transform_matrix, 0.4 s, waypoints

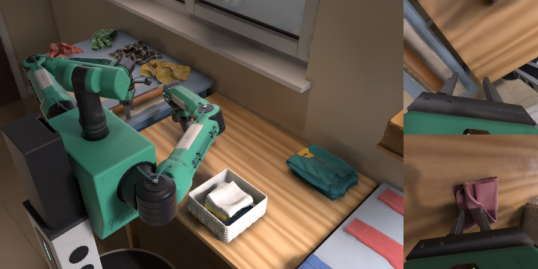R 558 168 35, 1 -46 -89, 3 -89 46, 30. L 385 355 143, 0 -1 -100, -72 -70 1, 60. Base. Camera -336 -861 1114, 54 57 -62, 73 -69 0
right matrix: 1.000 0.027 0.010 0.558 0.028 -0.887 -0.460 0.168 -0.004 0.460 -0.888 0.035; gripper: 0.030
left matrix: 0.698 -0.716 -0.002 0.385 -0.716 -0.698 -0.006 0.355 0.002 0.006 -1.000 0.143; gripper: 0.060
base: 0.000 0.000 0.000

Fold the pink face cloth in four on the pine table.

right matrix: 1.000 0.029 0.004 0.558 0.029 -0.948 -0.318 0.196 -0.006 0.318 -0.948 0.049
left matrix: 0.698 -0.716 -0.002 0.385 -0.716 -0.698 -0.006 0.354 0.003 0.005 -1.000 0.143
